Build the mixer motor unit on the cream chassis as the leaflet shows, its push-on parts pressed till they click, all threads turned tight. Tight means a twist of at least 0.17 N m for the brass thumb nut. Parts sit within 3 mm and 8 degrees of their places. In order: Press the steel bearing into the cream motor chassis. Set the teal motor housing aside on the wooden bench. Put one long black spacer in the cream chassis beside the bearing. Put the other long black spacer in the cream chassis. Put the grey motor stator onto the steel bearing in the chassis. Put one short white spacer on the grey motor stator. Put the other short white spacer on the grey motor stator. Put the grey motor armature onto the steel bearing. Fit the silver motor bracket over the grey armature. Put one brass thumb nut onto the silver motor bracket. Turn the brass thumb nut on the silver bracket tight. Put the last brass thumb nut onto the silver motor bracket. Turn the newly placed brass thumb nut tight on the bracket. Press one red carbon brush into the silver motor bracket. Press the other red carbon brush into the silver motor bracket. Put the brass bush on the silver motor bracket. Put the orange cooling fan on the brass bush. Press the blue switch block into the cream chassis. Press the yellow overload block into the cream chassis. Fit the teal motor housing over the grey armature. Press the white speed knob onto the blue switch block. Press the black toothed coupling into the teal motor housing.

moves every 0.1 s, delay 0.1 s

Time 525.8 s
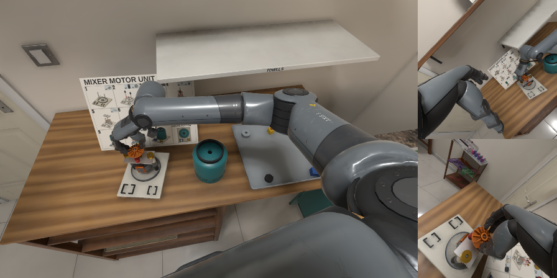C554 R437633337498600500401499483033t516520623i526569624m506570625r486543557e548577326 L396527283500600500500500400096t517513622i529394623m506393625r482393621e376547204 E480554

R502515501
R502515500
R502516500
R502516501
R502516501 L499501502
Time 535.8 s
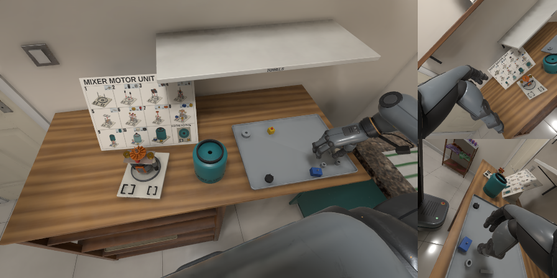C554 R606645338499600500401499512039t517518623i526574624m506575624r487540567e622572255 L396527283500600500500500400096t517513622i529394623m506393625r482393621e376547203 E480554

R507529497
R503518498
hold
hold
R500499500500501500500
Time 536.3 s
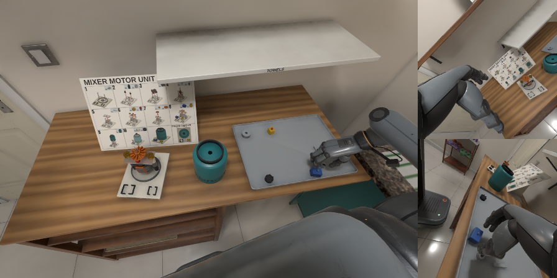C554 R609656336500600499401500512039t517518623i526574624m506575624r487540567e621578256 L396528283500600499500499400096t517513622i529394623m506393625r482393621e376547203 E480554

hold
hold
R495505496501500500500
R491511492
R492515492
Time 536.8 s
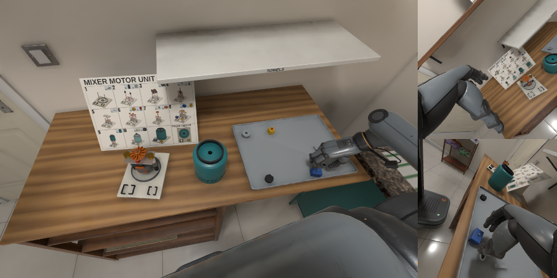C554 R608658335500600500401500513039t517518623i526574624m506575624r487540567e620578255 L396528283500600499500499400096t517513622i529394623m506393625r482393621e376547203 E480554

R496515496
R498515499
R499513500
R500508500
hold
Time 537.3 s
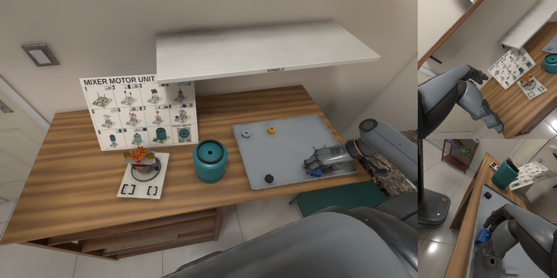C554 R606665334500600500401500513039t517518623i526574624m506575624r487540567e619582255 L396528283500600499500499400096t517513622i529394623m506393625r482393621e376547203 E480554

hold
Rt500503500i500498500m500498500
Rt500505500i500496500m500495500
hold
Rt500504500i500496500m500495500
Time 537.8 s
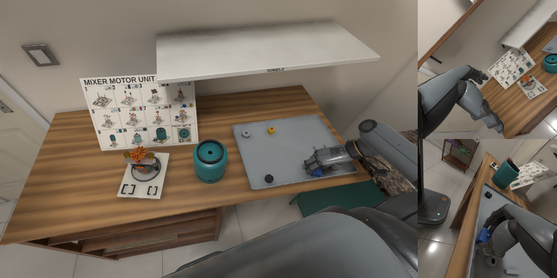C554 R606665334500600500401500513034t517521623i526572624m506572624r487540567e619582255 L396528283500600500500500400096t517513622i529394623m506393625r482393621e376547203 E480554

Rt500507499i500498500m500497499
Rt502524494i499490498m500490497r500500497
Rt504538486i499482495m500483493
Rt505542482i498479493m500480491r500500497
Rt505542482i498477493m500477491r500500497
Rr500500497
